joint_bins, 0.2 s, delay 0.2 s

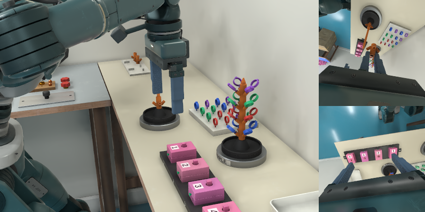R joints 1 102 14 126 -72 95 -142, 315 -362 227, 0 0 -100, 0 100 0, 110. L joints 89 45 -72 107 -71 73 158, 441 67 258, 4 -59 -81, 100 9 -2, 14. Torso joints 379. Base. Camera 73 -1092 515, 27 89 -37, 95 -31 -5

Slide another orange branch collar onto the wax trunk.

128 128 128 128 128 128 128 255 126 121 128 130 127 125 125 19 128 128 128 128
